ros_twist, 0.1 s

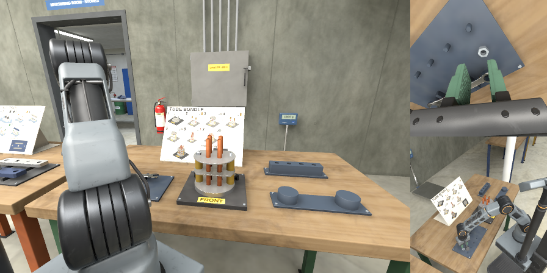R 297 435 71, 1 0 -100, 14 99 0, 28. Base. Camera -77 -261 392, 83 49 -28, 50 -86 -1

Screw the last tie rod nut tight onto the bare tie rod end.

twist: {linear: {x: -0.004, y: 0.016, z: -0.008}, angular: {x: 0.00, y: -0.03, z: 0.04}}
gripper: {position: 0.028}
cmd_vel: {linear: {x: 0.000, y: 0.000}, angular: {z: 0.00}}
